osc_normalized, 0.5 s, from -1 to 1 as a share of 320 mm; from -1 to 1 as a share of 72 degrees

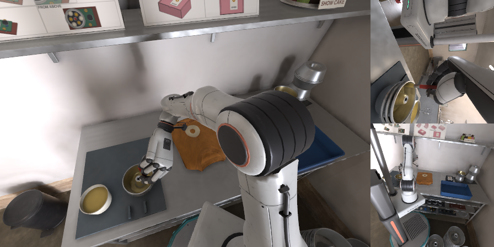R 147 434 1057, -58 46 -68, -68 -72 9, 7, tips 20 50 176, 33 79 177, 9 78 179, -15 61 79, -32 59 72. Base. Head 26 50. Camera 10 192 1645, 58 28 -77, 44 -90 0

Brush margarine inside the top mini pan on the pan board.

[-0.196, 0.187, 0.000, 0.002, 0.000, -0.005, 1.00, 0.000, 0.000, 0.000, 0.000, 0.000, 0.000, 0.000, 0.000, -0.003, 0.000, 0.000, 0.000, 0.000, 0.000, 0.000, 0.000, 0.000, 0.000, 0.000, 0.000]
